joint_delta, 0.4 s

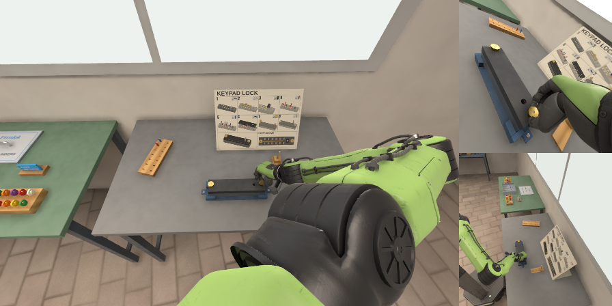R joints -50 67 106 -25 77, 287 -443 76, 0 0 -100, 98 -22 0, 17, tips 13 31 123, 23 64 125, 6 62 123, -10 41 60. Torso joints 887. Base. Head -46 52. Camera 102 -54 786, 43 -45 -78, -72 -70 0

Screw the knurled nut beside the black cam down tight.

R604361565174618484t504515496i499492498m499496499r500501497 B500500500
